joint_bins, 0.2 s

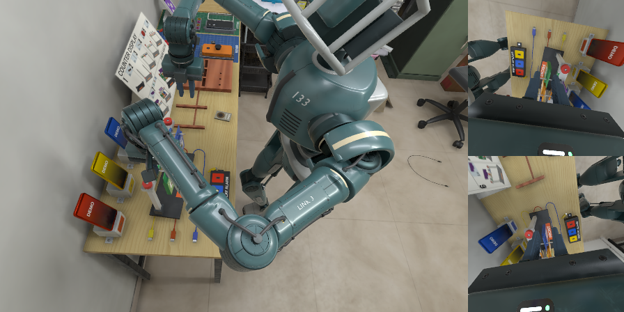R joints 113 49 -98 119 -71 91 0, 373 -172 308, -1 1 -100, -94 34 1, 23. L joints 96 27 -81 91 96 -102 -45, 475 97 307, -1 0 -100, 94 -34 -1, 23. Torso joints 465. Base. Camera 409 456 906, -18 -51 -84, -97 24 6

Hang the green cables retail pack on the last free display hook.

done
